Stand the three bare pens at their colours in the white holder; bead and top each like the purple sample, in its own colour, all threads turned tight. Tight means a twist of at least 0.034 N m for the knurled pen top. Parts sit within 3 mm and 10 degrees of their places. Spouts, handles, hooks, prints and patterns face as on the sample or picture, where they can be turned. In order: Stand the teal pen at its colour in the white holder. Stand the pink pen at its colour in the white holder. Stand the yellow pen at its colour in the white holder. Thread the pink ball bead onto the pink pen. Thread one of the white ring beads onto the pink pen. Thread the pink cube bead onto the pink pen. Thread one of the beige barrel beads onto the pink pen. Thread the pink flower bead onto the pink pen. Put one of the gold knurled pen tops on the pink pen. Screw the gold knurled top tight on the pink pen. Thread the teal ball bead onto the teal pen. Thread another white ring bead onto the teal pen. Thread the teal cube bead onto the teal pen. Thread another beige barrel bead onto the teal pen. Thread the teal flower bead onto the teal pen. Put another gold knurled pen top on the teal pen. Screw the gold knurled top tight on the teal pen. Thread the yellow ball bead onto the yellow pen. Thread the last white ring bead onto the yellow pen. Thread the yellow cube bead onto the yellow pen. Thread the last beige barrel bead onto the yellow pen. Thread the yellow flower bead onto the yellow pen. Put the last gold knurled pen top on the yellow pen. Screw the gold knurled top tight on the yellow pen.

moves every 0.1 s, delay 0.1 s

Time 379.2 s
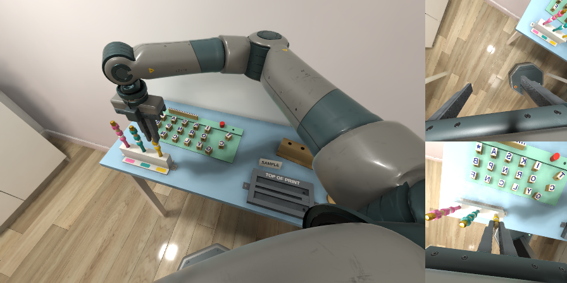C553 R449619341500600500598500479014e532557360 L361568277500600500593500535128e337536203

hold
hold
hold
R502493500
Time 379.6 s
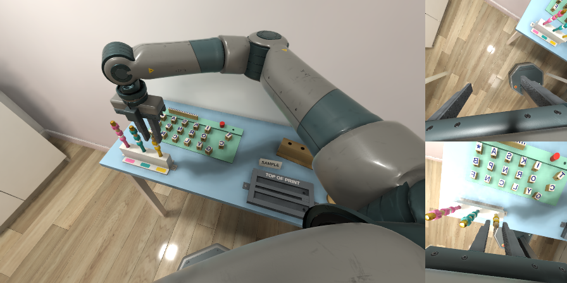C553 R449619341500600500598500479032e532557360 L361568277500600500593500535128e337536203

R502483500
R506468500
R513454500
R531452500500502500500
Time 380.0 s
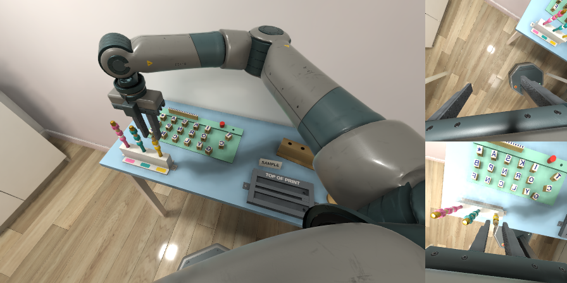C553 R451611341500600500598500479032e533552360 L361568277500600500593500535128e337536203

R555462501500504500500
R577478502500507500500
R589490503499510500500
R593496503499512500500
